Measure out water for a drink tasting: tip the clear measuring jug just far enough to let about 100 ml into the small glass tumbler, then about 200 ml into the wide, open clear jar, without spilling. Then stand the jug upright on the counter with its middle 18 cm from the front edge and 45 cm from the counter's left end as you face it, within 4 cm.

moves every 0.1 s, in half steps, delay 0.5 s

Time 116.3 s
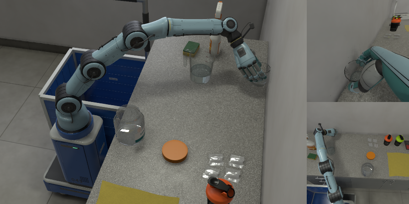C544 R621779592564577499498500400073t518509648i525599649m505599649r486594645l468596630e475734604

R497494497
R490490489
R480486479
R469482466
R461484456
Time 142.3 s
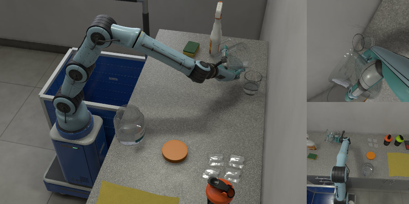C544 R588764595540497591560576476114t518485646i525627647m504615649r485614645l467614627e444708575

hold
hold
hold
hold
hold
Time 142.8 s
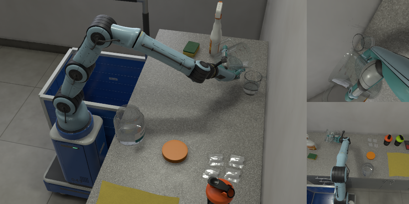C544 R588764595540497591560576476114t518485646i525627647m505615649r485614645l467614627e444708575

hold
hold
hold
hold
hold
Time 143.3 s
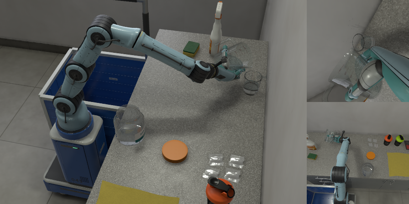C544 R588764595540497591560576476114t518485646i525627647m505615649r485614645l467614627e444708575

hold
hold
R498498500
R492494498498500500500
R484490496499500498500
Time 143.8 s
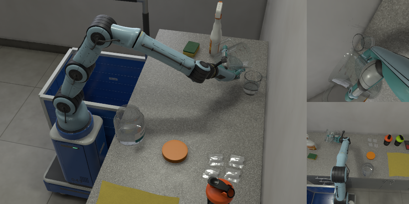C544 R588764595540497591560576476114t518485646i525627647m505615649r485614645l467614627e444708575

R469484490495502495500
R452478484494504492500
R430470477492504490500
R413464470490504489500
R395462464490506489500
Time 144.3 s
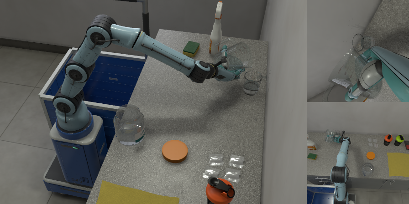C544 R587764595540498591560576475114t517485646i525627647m505615649r485614645l467614627e443708575

R385462458490506489500
R378462452492508490500
R378464450492508492500
R376466449493508494500
R377468447493508496500
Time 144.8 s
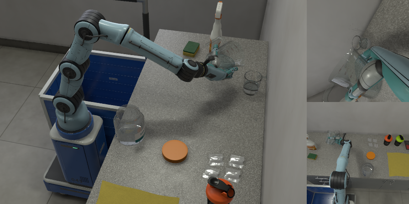C544 R575759591543499590564571470114t517485646i525627647m505615649r485614645l467614627e432702576

R375470447495508497500
R375472445497508497500
R375476447499508498500
R375478447498508500500
R375480449500508500500
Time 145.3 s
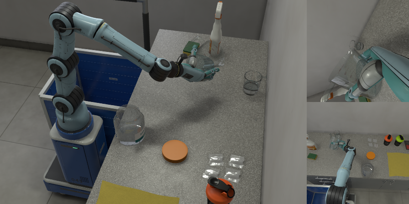C544 R550752580548502587566564462114t517485646i525627647m505615649r485614645l467614627e408695580

R375482449500508502500
R372484450501508502500
R372488452503508503500
R372490452505508503500
R372494450505508505500
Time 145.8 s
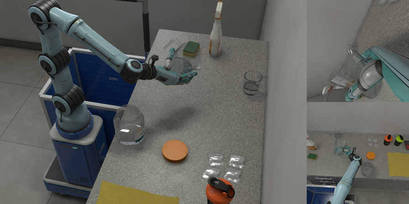C544 R525747569554503584565562456114t517485646i525627647m505615649r485614645l467614627e386693588

R373496448507506506500
R375500445507506506500
R378504442509506506500
R383506439509506506500
R393510439508506508500
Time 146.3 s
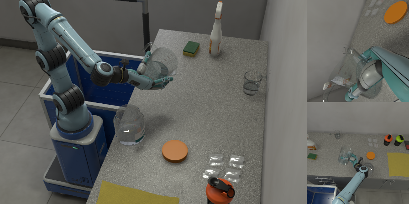C544 R498744559560502580561563453114t517485646i525627647m505615649r485614645l467614627e372694602

R403510441509504506500
R418512447509502506500t505537506i499481505r499499500
R429512452509502506500
R444510460
R454508468505500503500
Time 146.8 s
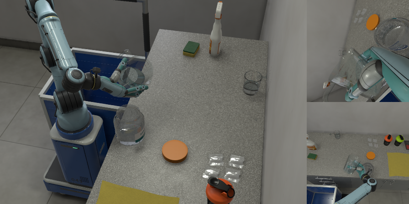C544 R473745547564500576556568452114t517485646i525627647m505615649r485614645l467614627e373696614

R469504476
R480504483503500503500
hold
R495500497
hold
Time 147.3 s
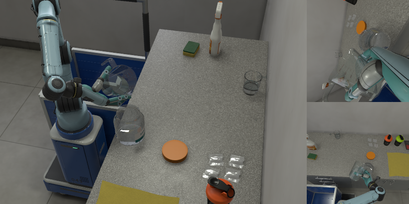C544 R458747537567500574552572454114t518485646i525627647m505615649r484614645l467614627e381696613

hold
hold
R501496496507500504500
R503494495513500507500
R503494495518500511500
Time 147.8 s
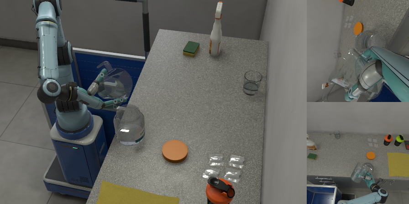C544 R454748535567499574551574455114t518486646i525627647m505615649r484614645l467614627e383695610

R503494495518500513500
R503496495518500513500t503536506m501489500r501499500
R504494493518500513500
R506494493518500511500
R506492493518500511500
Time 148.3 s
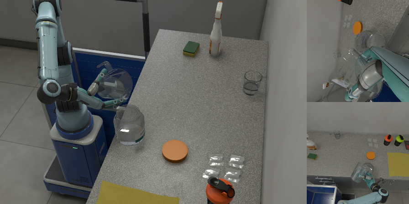C544 R454747534567498574549576458114t518486646i525627647m505615649r484614645l467614627e383695609

R506492493518500511500
R504490493516500512500
R503490495516500510500
R503490495514498510500
R503490497514498510500
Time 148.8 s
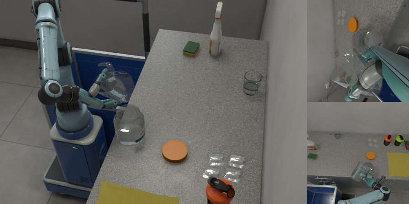C544 R455746533567494574542585468114t518485646i525628647m505616649r484615645l467614627e383694605

R503492495512500509500
R503492497513500507500
R503492497513500507500
R503492497511500507500
R503494497509500506500
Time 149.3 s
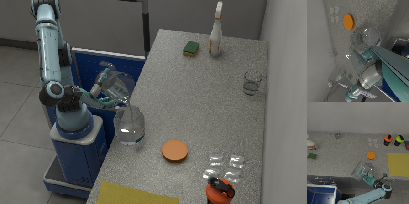C544 R456745531568490573536591479114t518485646i525628647m505616649r484615645l467614627e383694602

R503496497507500506500
R500496498507500504500
R500496498505500503500
R500496500505500503500
hold
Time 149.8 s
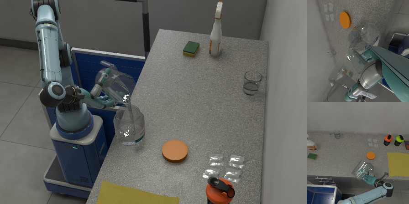C544 R457743530568488572531594487114t518485646i525628647m505615650r484615645l467614627e384693599

R500498500
hold
hold
hold
Rt501536506
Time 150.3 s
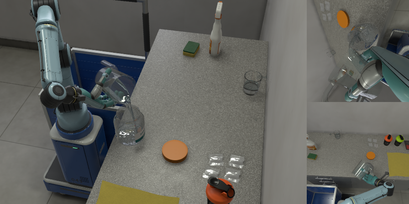C544 R457743530569487572528596491114t518485646i525628647m505615650r484615645l467614627e384693597

hold
hold
hold
hold
hold
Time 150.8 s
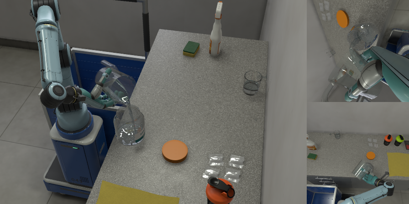C544 R457742530569487572528596491114t518485646i525627647m505615650r484615645l467614627e384693597

hold
hold
hold
hold
hold
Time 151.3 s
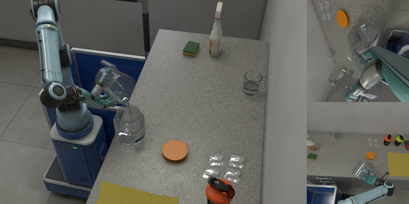C544 R457742530569487572528596491114t517485646i525627647m505615650r484615645l467614627e384693597

R500502502495500497500
R497506505488500491500
R496510509479500487500
R493512511473500483500
R493512511472500481500
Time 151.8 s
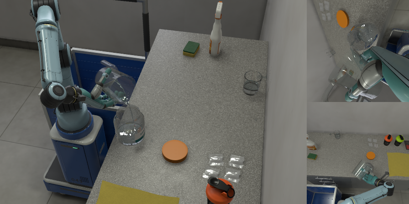C544 R457742530569487572528596491114t517485646i525627647m505615650r484615645l467614627e384693597

R491512512472500481500t503537506i498481505
R491510512473500483500
R493506513477500486500
R496502507484500490500
hold
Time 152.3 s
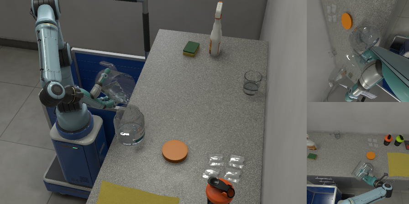C544 R456744531568490573535591480114t517485646i525627647m505615650r484615645l467614627e384693600

R500500502498500500500
hold
hold
hold
hold
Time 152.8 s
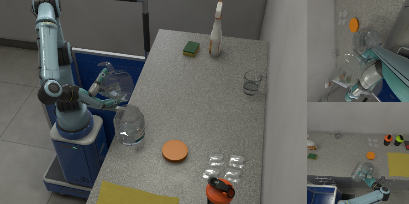C544 R455746533567495574545582465114t517485646i525627647m505615650r484615645l467614627e383694606

hold
hold
hold
hold
R501498506499500498500
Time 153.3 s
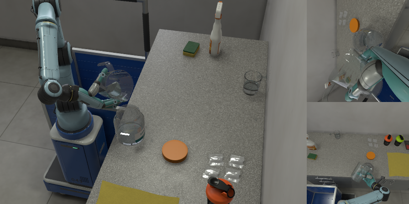C544 R455746533567495574545582465114t517485646i525627647m505615650r484615645l467614627e383694607

R503496513495500495500
R510494527488500491500
R517494541482498487500
R525492558475498484500
R534494570468496480500
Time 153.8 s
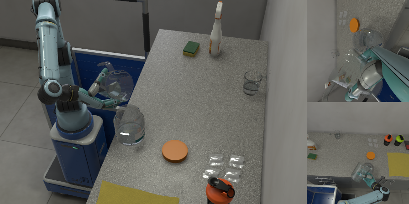C544 R455746533567495574545582465114t517485646i525627647m505615650r484615645l467614627e383694607

R547496577464496477500
R559500580463494475500
R571506581463494473500
R579512581463492473500
R590518580463494473500
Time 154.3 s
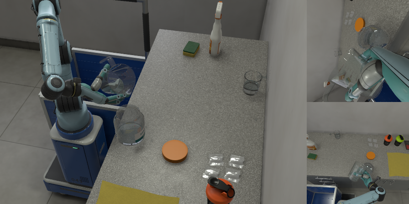C544 R458746541566498575552574457114t517485646i525627647m505615650r484615645l467614627e381696613

R596524579463494473500e427516472
R602530578465494473500e437512448
R603536577469494474500
R603542575473494477500
R602546572476494480500
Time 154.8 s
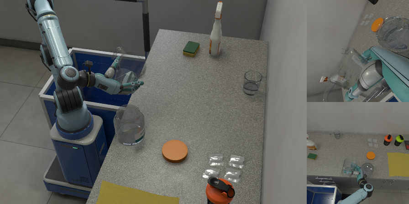C544 R471747557562507578566549444114t517485646i525627647m505615650r484615645l467614627e370700625

R600550570480494483500
R597554567483496484500
R594558564485496486500
R588562561487496486500
R577566554488496489500
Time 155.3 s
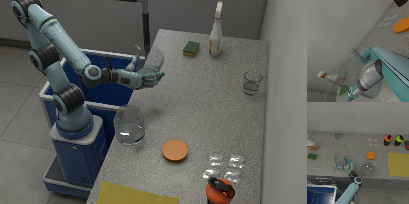C544 R492754573559513580577522440114t517485646i525627647m505615650r484615645l467614627e359701614

R565566547490498491500
R545560534
R529550524497500497500
R518538513
R510526509
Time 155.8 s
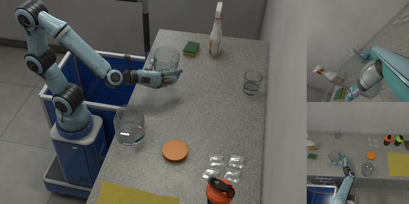C544 R511765587557517580581505441114t517485646i525627647m505615650r484615645l467614627e368699596

R505516505
hold
R500504500
R500502500
hold
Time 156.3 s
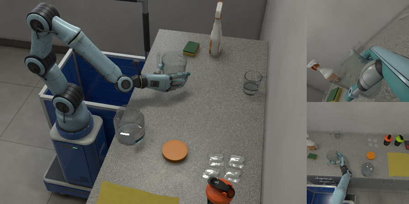C544 R519776593557518580582500442114t517485646i525627647m505615650r484615645l467614627e381701589

hold
Rt501527505i499486504m500492499
Rt500509503i500496502m500497500
Rt500499500i500501500m500501500r500501500
Rl500501500
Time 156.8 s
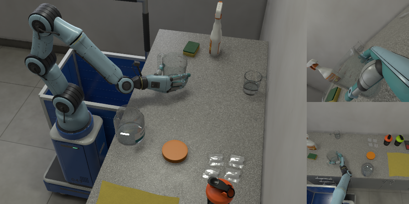C544 R520778593557518580581500442114t518485646i524627647m505615650r485614645l467614627e383701589

Rt500501500i500501499m500501500r500502500
Ri500501499m500501500l500501499
Rt501499499i500505498m500503500r500503500l500503498
Rt501495496i500509495m500509499r500508500l499509495
Rt501495495i500508494m500515495r500515496l499516491
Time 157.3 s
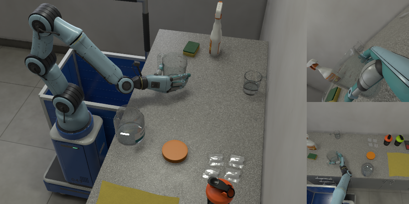C544 R520778593557518580581500442114t518481645i524628647m505617650r485615645l467614627e383701589

Rt500495496i501505496m500514494r501513495l499515491
Rt502498499i501501498r501510495
Rt498501501l500506496
Rt498503501
Rt501502501i500499500
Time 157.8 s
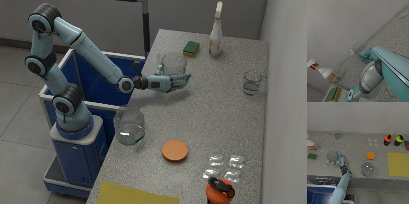C544 R520778593557518580581500442114t519478642i524632645m505623649r484622645l467616626e383701589

Rt502500500l499504497
Rt500499500l499504497
Rt499500500
R497498495t499500500l499504497
R492498490l499504497
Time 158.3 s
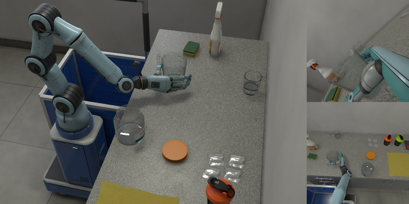C544 R520778593557518580581501442114t517477641i525635642m504635644r485635639l468627619e383701589

R483494477
R474490465l499504497
R462482445
R453472431
R450454426
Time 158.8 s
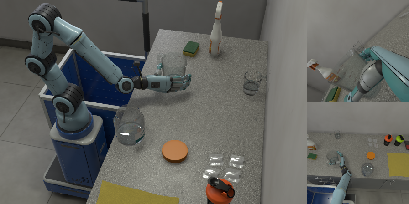C544 R520778593557518580581501442114t518477641i525634642m504635644r485635639l467629618e383701589

R450436428
R457428440
R465428450
R476444465
R483460477
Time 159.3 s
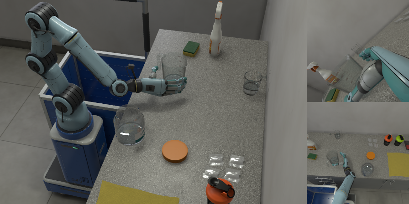C544 R513775583557518580581500442114t518477641i525634642m504635644r485635639l467631617e379701591

R491480487
hold
hold
hold
hold
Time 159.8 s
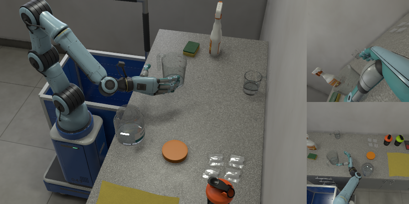C544 R505761572557518580581501442114t518477641i525634642m504635644r485635639l467631617e372699598

hold
hold
hold
hold
hold
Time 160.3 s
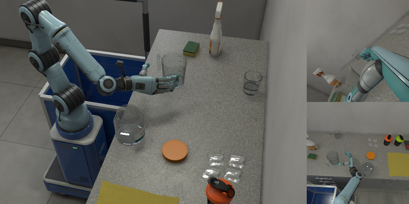C544 R504760571557518580581501442114t518477641i525634642m504635644r485635639l467631617e371699599

hold
hold
hold
hold
hold
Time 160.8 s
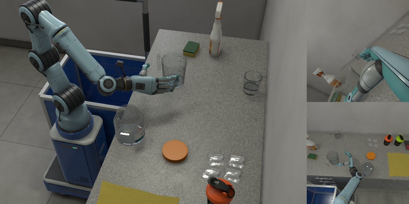C544 R504760571557518580581501442114t518477641i525634642m504635644r485635639l467631617e371699599

hold
hold
hold
hold
hold
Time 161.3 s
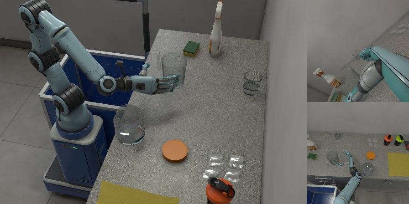C544 R504760571557518580581501442114t518477641i525634642m504635644r485635639l467631617e371699599

done
